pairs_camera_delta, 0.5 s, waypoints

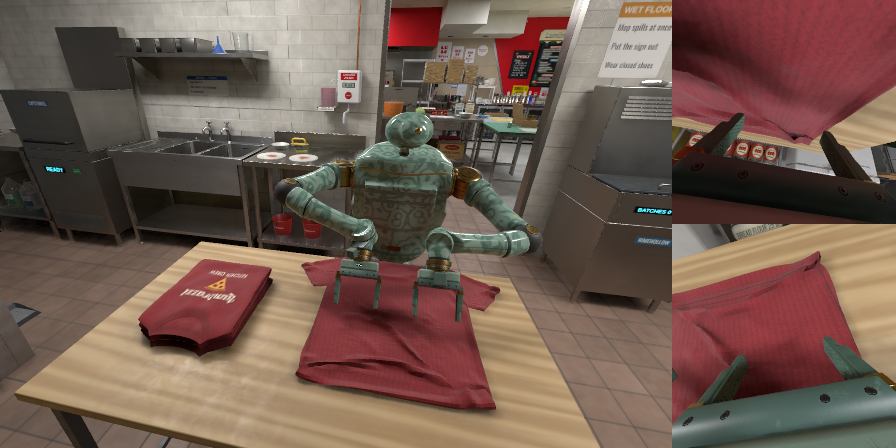R 59 230 894, -13 96 -23, -98 -9 17, 105. L 282 254 852, -13 96 -24, 98 9 -17, 105. Base. Camera 1467, 2 -90 -43

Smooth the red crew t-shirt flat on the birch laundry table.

R: position x=+0 y=-1 z=+0 | L: position x=-1 y=+0 z=+0 | base forward=+23 left=+0 turn_left=+0.0
